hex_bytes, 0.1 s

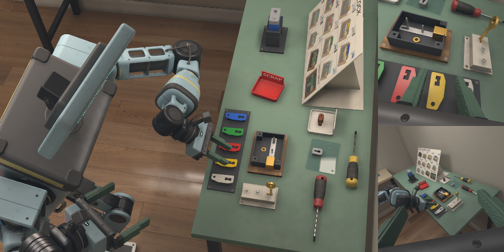R -235 1100 596, 70 29 65, 68 1 -74, 110. L -23 1453 945, 75 64 -18, -22 -1 -97, 43. Base. Camera 2355, -7 81 59, 100 9 0

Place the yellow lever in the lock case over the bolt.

8008008008008008000007B67FC8458008008009AD800800800
